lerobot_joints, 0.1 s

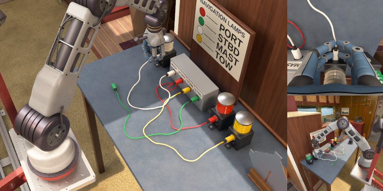R joints -25 38 92 1 52 -69, 829 252 59, -4 0 -100, -6 100 0, 0, tips 18 -5 148, 18 10 148, -18 13 146, -18 -11 145. Torso joints 391. Base. Camera 237 -765 1100, 32 60 -74, 87 -48 -2
{"j1.pos": -24.7, "j2.pos": 37.9, "j3.pos": 92.1, "j4.pos": 0.8, "j5.pos": 52.0, "j6.pos": -69.3, "grip.pos": 0, "thumb_x.pos": 18.1, "thumb_y.pos": -4.8, "thumb_z.pos": 147.6, "index_x.pos": 18.4, "index_y.pos": 9.8, "index_z.pos": 148.0, "middle_x.pos": -18.4, "middle_y.pos": 13.3, "middle_z.pos": 145.6, "ring_x.pos": -18.4, "ring_y.pos": -11.3, "ring_z.pos": 145.3, "t1.pos": 391.4, "forward.pos": 0.0, "left.pos": 0.0, "turn_left.pos": 0.0}

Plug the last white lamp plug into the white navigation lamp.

{"j1.pos": -24.8, "j2.pos": 37.5, "j3.pos": 92.8, "j4.pos": 0.7, "j5.pos": 50.9, "j6.pos": -69.1, "grip.pos": 0, "thumb_x.pos": 18.2, "thumb_y.pos": 28.5, "thumb_z.pos": 124.0, "index_x.pos": 18.4, "index_y.pos": -36.0, "index_z.pos": 112.2, "middle_x.pos": -18.4, "middle_y.pos": -28.4, "middle_z.pos": 116.8, "ring_x.pos": -18.4, "ring_y.pos": 28.8, "ring_z.pos": 117.6, "t1.pos": 391.1, "forward.pos": 0.1, "left.pos": 0.2, "turn_left.pos": 0.0}
